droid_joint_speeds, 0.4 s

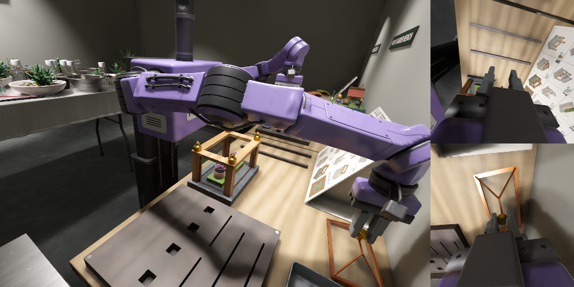R joints 102 15 55 46 -32 -92 -41, 665 -191 49, 0 0 -100, 100 3 0, 21. L joints 101 66 103 123 -22 -136 -161, 391 235 206, 0 0 -100, 100 -4 0, 34. Torso joints 746. Base. Camera 488 -620 392, -38 82 -43, 89 45 7

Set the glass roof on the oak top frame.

[0.31, 0.04, 0.01, 0.09, 0.23, -0.33, 0.16, 1.00, 0.00, 0.01, 0.00, 0.01, 0.00, 0.00, 0.00, 0.64, 0.000, 0.000, 0.000, 0.000]
